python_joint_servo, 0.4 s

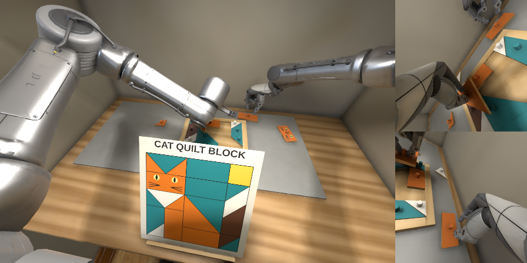R joints 97 43 -111 72 131 -27 -22, 794 -145 64, -1 1 -100, 64 77 0, 11, tips 15 31 134, 16 70 136, 7 46 80, -11 43 71. L joints 98 39 -107 113 53 -79 94, 659 84 91, 2 37 -93, -100 6 0, 1, tips 16 -37 135, 17 -61 136, 7 -49 68, -11 -47 60. Torso joints 638. Base. Camera 138 12 542, 69 11 -71, 16 -99 0
right.servo_j([1.692, 0.742, -1.944, 1.265, 2.281, -0.475, -0.381])
right.gripper.move(0.011)
right.move_thumb(0.015, 0.031, 0.134)
right.move_index(0.016, 0.070, 0.136)
right.move_middle(0.007, 0.046, 0.080)
right.move_ring(-0.011, 0.043, 0.071)
left.servo_j([1.719, 0.687, -1.864, 1.969, 0.919, -1.383, 1.638])
left.gripper.move(0.001)
left.move_thumb(0.016, -0.037, 0.135)
left.move_index(0.017, -0.061, 0.136)
left.move_middle(0.007, -0.049, 0.068)
left.move_ring(-0.011, -0.047, 0.060)
torso.move(0.638)
base.move(0.000, 0.000, 0.000)

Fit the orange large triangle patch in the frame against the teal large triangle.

right.servo_j([1.696, 0.738, -1.959, 1.270, 2.275, -0.456, -0.370])
right.move_thumb(0.015, 0.032, 0.134)
right.move_middle(0.007, 0.047, 0.080)
right.move_ring(-0.011, 0.044, 0.070)
left.servo_j([1.731, 0.529, -1.828, 1.914, 0.983, -1.463, 1.719])
left.gripper.move(0.000)
left.move_thumb(0.016, -0.047, 0.131)
left.move_index(0.019, -0.052, 0.133)
left.move_ring(-0.011, -0.046, 0.061)
torso.move(0.639)
